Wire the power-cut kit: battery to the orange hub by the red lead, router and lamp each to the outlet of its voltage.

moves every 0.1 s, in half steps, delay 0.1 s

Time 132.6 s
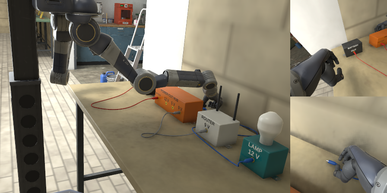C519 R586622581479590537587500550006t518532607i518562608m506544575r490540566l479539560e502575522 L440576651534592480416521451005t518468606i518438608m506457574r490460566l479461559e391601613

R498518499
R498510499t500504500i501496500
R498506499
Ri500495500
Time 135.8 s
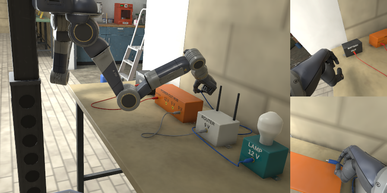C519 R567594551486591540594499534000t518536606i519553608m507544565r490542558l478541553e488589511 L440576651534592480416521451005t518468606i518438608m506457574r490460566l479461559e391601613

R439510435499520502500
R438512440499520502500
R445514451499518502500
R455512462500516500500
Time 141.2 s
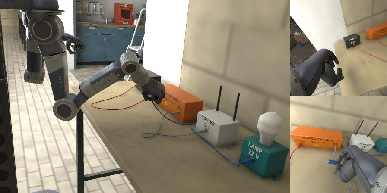C519 R514598528496591542600500510000t517536607i519554609m507544566r490541559l479541553e430600504 L408576649534592480416521451005t518468606i518438608m506457574r490460566l479461559e358601610

hold
hold
hold
hold
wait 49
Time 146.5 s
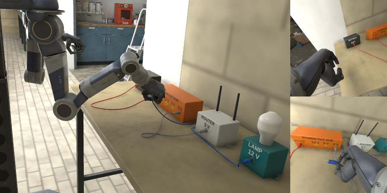C519 R514598528496591542600500510000t517536607i519554609m507544566r490541559l479541553e430600504 L408576649534592480416521451005t518468606i518438608m506457574r490460566l479461559e358601610

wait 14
R497500501500502500500
R493500508500512500500
R490502517497524501500
R484506527496538500500
R480508533496548500500
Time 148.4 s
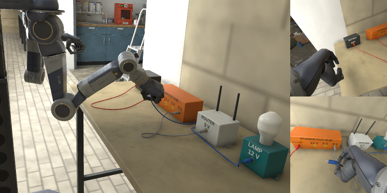C519 R513599530499591541600500500000t517536607i519554609m507544566r490541559l479541553e427601504 L408576649534592480416521451005t518468606i518438608m506457574r490460566l479461559e358601610

R482508534496552500500i501496498m500500501r500500501l500500501
R485510533497552501500t501505498
R487512534497552501500i501495497m500500499r499501499l500500499
R487516534497552501500t501506497m500501498r499501498
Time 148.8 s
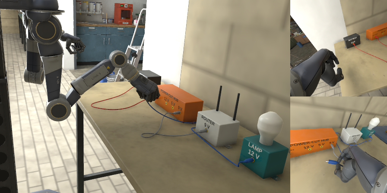C519 R510601538514592536593500463000t517536607i519553609m507544567r490541560l478541554e421602505 L407576649534592480416521451005t518468606i518438608m506457574r490460566l479461559e358601610

R488516535497552501500i501494496m500500497r500501497l500501498
R493516535496552502500t501507496m500501498r500501498l500501498
R495518536496554502500
R496520537498552503500t501507497m500501499
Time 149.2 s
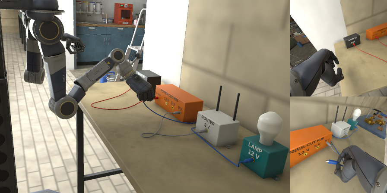C519 R508605545526593525571499430000t517536606i520553608m507545564r490543557l478542552e426601509 L407576649534592480416521451005t518468606i518438608m506457574r490460566l479461559e358601610

R501522540498552503500m500500499r500500499
R507524544498552503500
R518532548498548503500
R528536550500540504500
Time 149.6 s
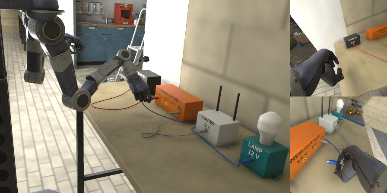C519 R508609553531594513543499410000t517537606i520553608m507545563r490543556l478542551e436596520 L408576649534592480416521451005t518468606i518438608m506457574r490460566l479461559e358601610

R532532540501524503500
R528526526
R521516512
R511506504t501506497
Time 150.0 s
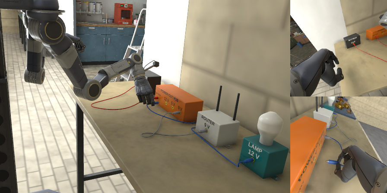C519 R515616562531595504519498402000t517537606i520553608m507545563r490543556l478542551e444589532 L408576649534592480416521451005t518468606i518438608m506457574r490460566l479461559e358601610

R504502500t501504498i500496498m500500501
Rt501503499i500497499m500499502r500500502l501499501
Rm500499503r500499502l501499502
Rr500499503
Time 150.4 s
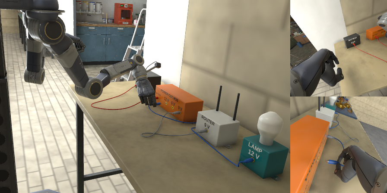C519 R517618564531595505519499402000t517536607i519553608m507545564r490543556l478541551e445588532 L408576649534592480416521451005t518468606i518438608m506457574r490460566l479461559e358601610

Rm500500502l500500502
hold
hold
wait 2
R506498501500504500500
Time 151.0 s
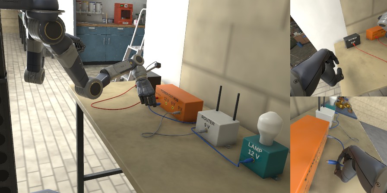C519 R517618564531595505519499402000t517536607i520553609m507544567r490542559l478541554e445589532 L408576649534592480416521451005t518468606i518438608m506457574r490460566l479461559e358601610

R513496505499506502500
R518496509498506503500
R520498510499506502500
R516498508
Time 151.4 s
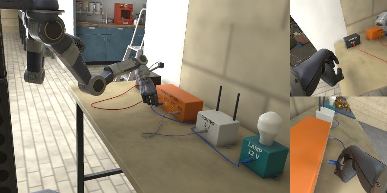C519 R520618565530595503516498401000t517536607i520553609m507544567r490542559l478541554e448585535 L408576649534592480416521451005t518468606i518438608m506457574r490460566l479461559e358601610

R510498503
R506498501
R506498501
R506498501
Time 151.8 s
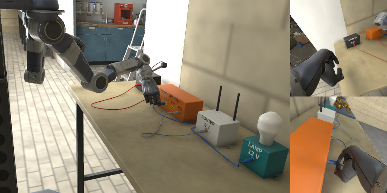C519 R523617566530595502514498401000t517536607i520553609m507544567r490542559l478541554e450583537 L408576649534592480416521451005t518468606i518438608m506457574r490460566l479461559e358601610

R506498501t501504498i500496498
R508498502i500495497
R510500503t502505497m500500499r500500499l501500499
R510498506t502506497m500500498r500501498l500500498
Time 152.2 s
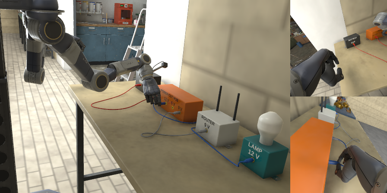C519 R524617567530595502514498401000t516536607i519554609m507544567r490542559l478541554e451582538 L407576649534592480416521451005t518468606i518438608m506457574r490460566l479461559e358601610

R512498507i501494496m500500497l500501498
R512498507t503507497i501493496m500501498r500501498l500501498
R513498505m500501498
R515496507
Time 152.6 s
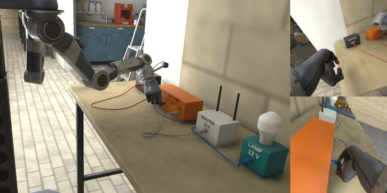C519 R525617567530596502514498401000t514537606i519554608m507545564r490543557l478542552e452581539 L407576649534592480416521451005t518468606i518438608m506457574r490460566l479461559e358601610

R515496509r500500499
hold
hold
hold
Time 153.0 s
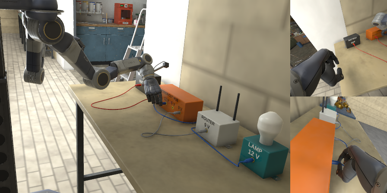C519 R525617568529596502514498401000t512538605i519555608m507545563r490543556l478542551e452580539 L407576649534592480416521451005t518468606i518438608m506457574r490460566l479461559e358601610

R506498501t506507497i502490495
R501496498
R502494501t506508496i502490494
R504492505
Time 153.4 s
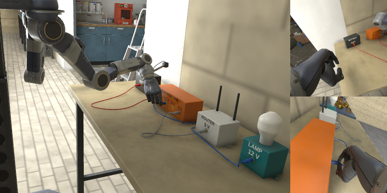C519 R525617568530595502514498401000t513538606i519554609m507545563r490543556l478542551e452580539 L407576649534592480416521451005t518468606i518438608m506457574r490460566l479461559e358601610

R507492509
R508492510
R513492510
R514492511
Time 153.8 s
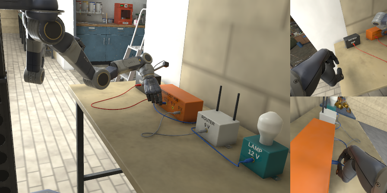C519 R525617568529596502514498401000t513538605i519555609m507545563r490543556l478542551e452580540 L407576649534592480416521451005t518468606i518438608m506457574r490460566l479461559e358601610

R516490512
R516490512
R516490512
hold
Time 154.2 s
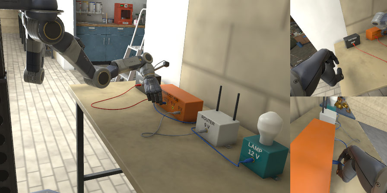C519 R525616569529596501514497401000t512539605i518555609m507545563r490543556l478542551e453579540 L407576649534592480416521451005t518468606i518438608m506457574r490460566l479461559e358601610

hold
R507496504501498498500
R501498498500500500500
R499498497t506503498i502493495m500499503r500499502l500499501
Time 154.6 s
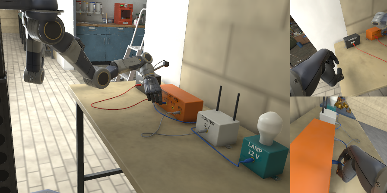C519 R525616568529596502514498401000t513539605i519555609m507545563r490543556l478542551e453579540 L407576649534592480416521451005t518468606i518438608m506457574r490460566l479461559e358601610

Rt505497501i500502498m500498507r500499504l501498505
Rt504493502i499507499m500499507r500499506
Rt504492503i498508500m499500506r500499504l501499506
Rt505492502i499506500m499500505l500499504
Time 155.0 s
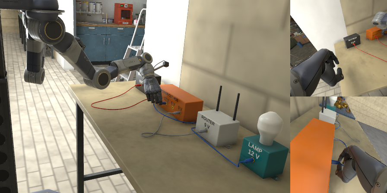C519 R525616568529596502514497401002t516534606i518560608m507543570r490541561l479540556e452579540 L407576649534592480416521451005t518468606i518438608m506457574r490460566l479461559e358601610

Rt501498500r500500502
Rt500500499m500500502
Rr500500502l500500501
R498500496501496498500i500499500r500500502
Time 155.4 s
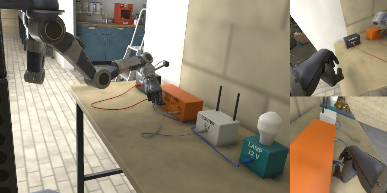C519 R525616569529596501514497401008t518530607i518564608m506543574r490541564l478539559e453579540 L408576649534592480416521451005t518468606i518438608m506457574r490460566l479461559e358601610

R496500495501490494500
R497498493503486490500r500499501
R495498492503482490500
R494500494504480489500
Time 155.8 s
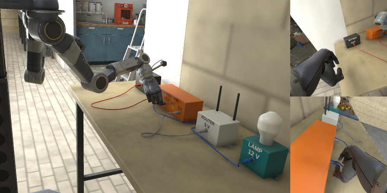C519 R525616568533594506522498402008t518530607i518563608m506543574r490540566l478539560e450583537 L408576649534592480416521451005t518468606i518438608m506457574r490460566l479461559e358601610

R496500495504480489500
R498500496506480490500
R498502496506480490500
R498502496505484491500
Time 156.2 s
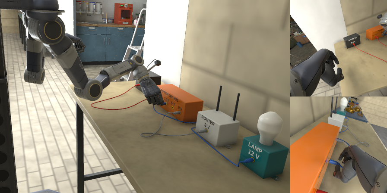C519 R525616568539591515537500407008t518530607i518563608m506543574r490540566l478539560e445590530 L408576649534592480416521451005t518468606i518438608m506457574r490460566l479461559e358601610

R499504497503490495500
R499506497502494497500
R499508497
hold
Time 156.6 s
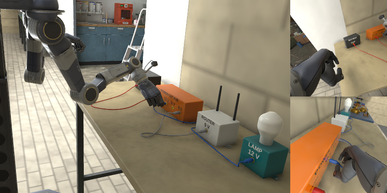C519 R525617567541589520543500410008t518530607i518563608m506543574r490540566l478539560e442593526 L408576649534592480416521451005t518468606i518438608m506457574r490460566l479461559e358601610

hold
Rt500504500i501496500
Rt500505500i501495500
R498500499
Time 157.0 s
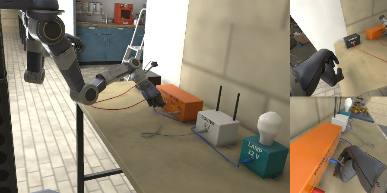C519 R525618567541589520543500410005t518532607i518561608m506543574r490540566l478539560e442593525 L408576649534592480416521451005t518468606i518438608m506457574r490460566l479461559e358601610

Ri500495500
Rt500502500i500495500
Ri500495500
Rt500500499i500498499
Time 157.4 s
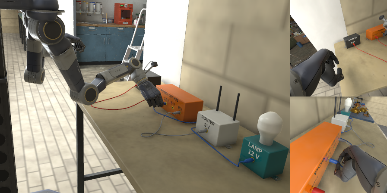C519 R525618567541589520543500410000t518535607i518556609m506543574r490540566l478539560e442593525 L408576649534592480416521451005t518468606i518438608m506457574r490460566l479461559e358601610

Rt500504497i501494497m500500498r500501498l501500498
Rt501508495i502491495m500500497r500500497
Rt501509495m500500497l501501497
Ri502491495m500500497r500500497
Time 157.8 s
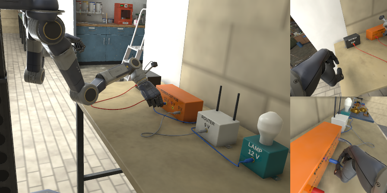C519 R525618567541589520543500410000t518535606i519555608m506543571r491540563l479539558e442593525 L408576649534592480416521451005t518468606i518438608m506457574r490460566l479461559e358601610

R503496502m500500497l501500497
R506494506i501491495m500500497r500500497l500500498
R507492509m500500497r499500497l500500498
R510492511
R513492510m500500497r500501497l500501498
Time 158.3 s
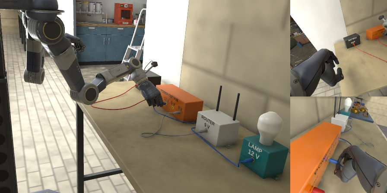C519 R524618567541589519543500410000t518536606i519555608m506544567r490540560l479540554e442593526 L407576649534592480416521451005t518468606i518438608m506457574r490460566l479461559e358601610

R515492514
R517492515
R517492515m500501498r499501499l500501498
R513492513
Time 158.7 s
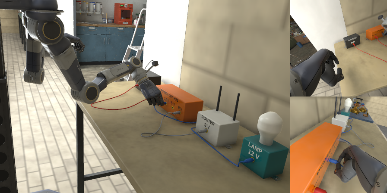C519 R525617568541589519542500409000t518537605i519555608m506544564r490541557l479541552e443592527 L407576649534592480416521451005t518468606i518438608m506457574r490460566l479461559e358601610

Rm500501499r500501499
Rr500502499
hold
R512492512t501507497
R509496505t501506497i502492496
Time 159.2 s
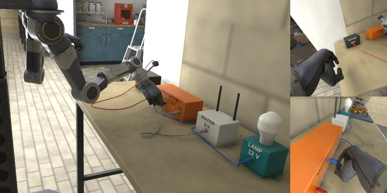C519 R525617568540590519542500409000t518537605i519555608m506545563r490543556l478542551e443592527 L407576649534592480416521451005t518468606i518438608m506457574r490460566l479461559e358601610

R504500498
R499502497
R497500498t500506497i500493496
hold
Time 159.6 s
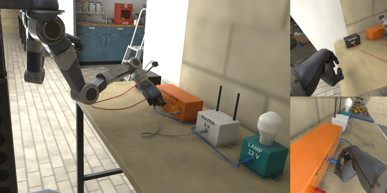C519 R525618568541589520543500410000t519537606i520555608m506545563r490543556l478542551e442593526 L407576649534592480416521451005t518468606i518438608m506457574r490460566l479461559e358601610

Rt500505498i501494497
Rt500504498i501495497
Rt500503499i501495498r500500501l500500501
R497498498t499502499i500496498m500500501r500499501
Rt499501500i500499499m500499503r500499502l500499501
Rt499498500i499504499m500498505r500497504l501498505
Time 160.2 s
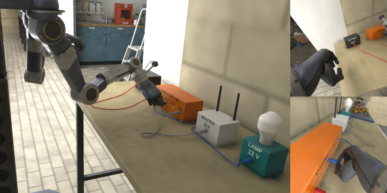C519 R525617568541589520543500410000t518536606i519554608m506545563r490543557l478542551e442593526 L408576649534592480416521451005t518468606i518438608m506457574r490460566l479461559e358601610

Rt499496501i499507500m500499507r500499505l501498507
Rt499496500i499507500r500499507
Ri500504500l500500504
R497496498t499498499i500501500m500500502r500499503
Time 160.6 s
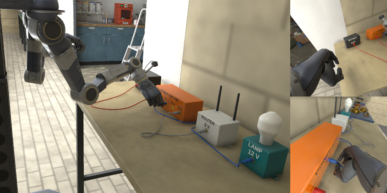C519 R525617568541589520543500410004t518533607i518561608m506543570r490541563l479539558e442593526 L408576649534592480416521451005t518468606i518438608m506457574r490460566l479461559e358601610

R490482494m500500502r500500502
R478466489m500500502r500500501
R465452481m500500502
R452442476t500496500i499504499
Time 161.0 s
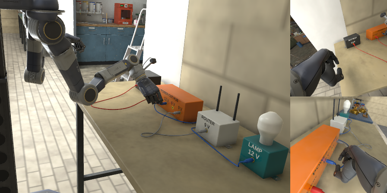C519 R522612566541589520543500410006t517531606i518562608m506543573r490540566l478539560e441593525 L408576649534592480416521451005t518468606i518438608m506457574r490460566l479461559e358601610

R444440473t499488500i498513499
R442444472t498485502i498516501
R440448471
R440450471t499494501
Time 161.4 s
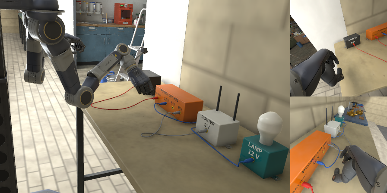C519 R511601561541589520543500410023t516521607i516574608m506543574r490540566l478539560e437596522 L408576649534592480416521451005t518468606i518438608m506457574r490460566l479461559e358601610

R449456476t500497501e482504503
R459464480e467504520
R464472483e456504527
R468476483e458502526
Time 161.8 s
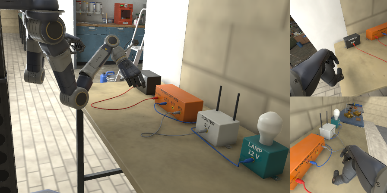C519 R499590555541589520543500410032t515514608i516579609m506543574r490540566l478539560e432597523 L408576649534592480416521451005t518468606i518438608m506457574r490460566l479461559e358601610

R481486489e475500515
hold
hold
hold
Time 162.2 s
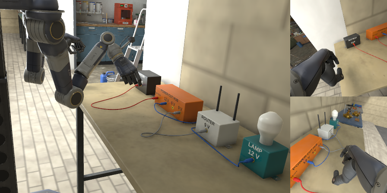C519 R496588553541589520543500410032t515514609i516579609m506543574r490540566l478539560e426597526 L408576649534592480416521451005t518468606i518438608m506457574r490460566l479461559e358601610

hold
hold
hold
hold
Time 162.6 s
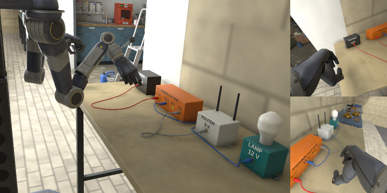C519 R496588554541589520543500410032t515514609i516579609m506543574r490540566l478539560e426597527 L408576649534592480416521451005t518468606i518438608m506457574r490460566l479461559e358601610

hold
hold
hold
